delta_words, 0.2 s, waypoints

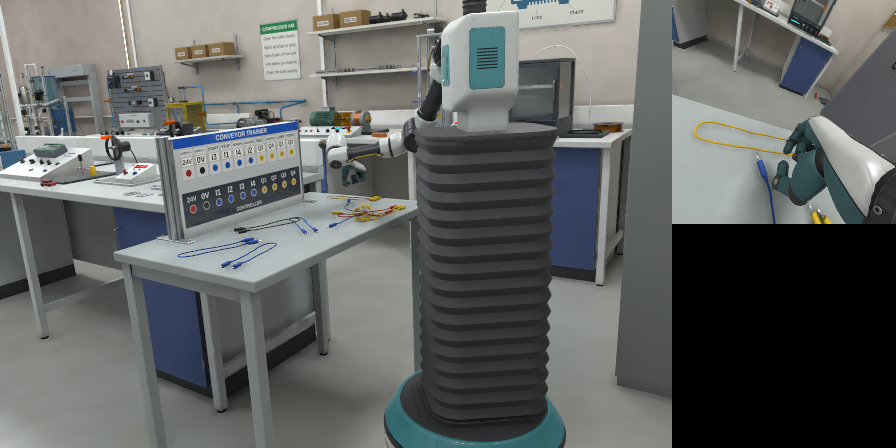R 38 411 2219, -10 97 21, 75 -7 65, 3, tips 18 33 105, 18 60 106, 6 43 74, -10 40 65, -21 39 59. Base. Camera 1256, -1 25 97, 100 6 0

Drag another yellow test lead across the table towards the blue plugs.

R right 6 up 4 near 15 ccw 10 tipright 3 open 5t500497502i500503502m500500501r500500501l500500501 B500500500
